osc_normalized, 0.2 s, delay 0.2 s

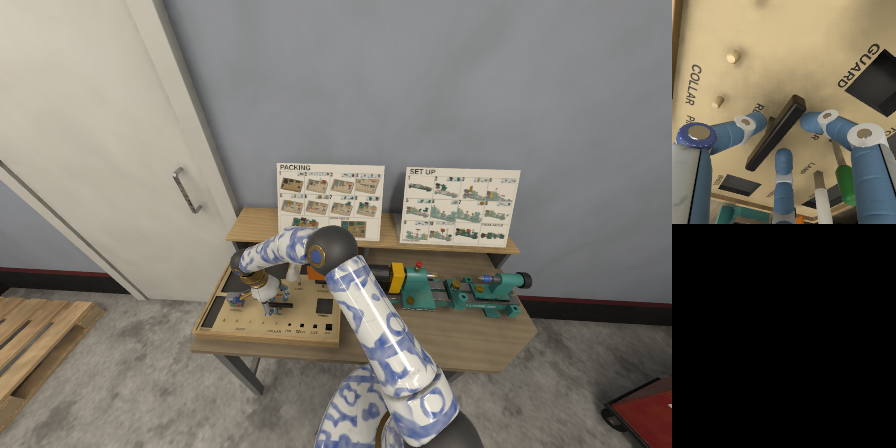R 416 395 68, 7 -17 -98, 100 2 7, 37, tips 0 -27 146, 23 13 146, -23 13 147. Base. Head 4 42. Camera 24 157 811, 74 5 -67, 7 -100 0

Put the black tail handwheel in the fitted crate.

[-0.114, 0.017, 0.140, 0.000, 0.000, 0.000, 0.41, 0.000, -0.019, 0.000, 0.018, 0.012, 0.000, -0.018, 0.012, -0.006, 0.000, 0.000, 0.000, 0.000, 0.000]
